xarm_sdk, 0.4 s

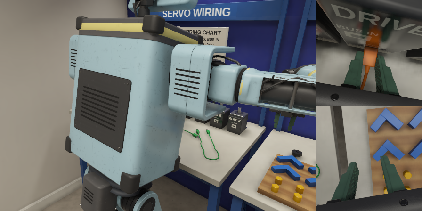R 394 -405 222, 30 5 -95, 14 -99 -1, 36. L 622 203 57, 50 -1 -87, -1 -100 0, 20. Base. Camera -494 -508 566, 73 60 -34, 64 -77 2
right.set_servo_cartesian([394.3, -405.2, 221.7, -179.6, -17.9, 7.7])
right.set_gripper_position(280)
left.set_servo_cartesian([622.4, 202.7, 56.8, 179.7, -30.0, -0.3])
left.set_gripper_position(152)
base.move(0.0, 0.0, 0.0)

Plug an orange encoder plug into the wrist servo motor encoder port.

right.set_servo_cartesian([394.2, -405.0, 221.8, -179.6, -17.9, 7.7])
left.set_servo_cartesian([621.7, 203.5, 58.1, 180.1, -30.2, -0.5])
left.set_gripper_position(268)
base.move(0.1, 0.0, 0.0)
